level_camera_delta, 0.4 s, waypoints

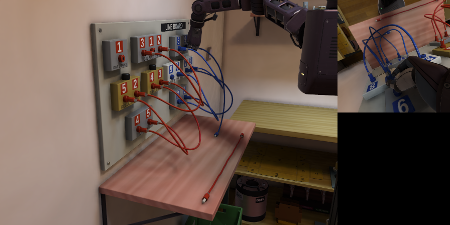R 122 155 1525, -10 59 80, -10 80 -60, 2, tips 15 29 104, 13 50 106, 6 38 53, -9 36 47, -18 35 42. Base. Camera 547, 0 30 95, 100 0 0

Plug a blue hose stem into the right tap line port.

R494500504500500500498t502525488i505475487m500500500r500500500l501499501
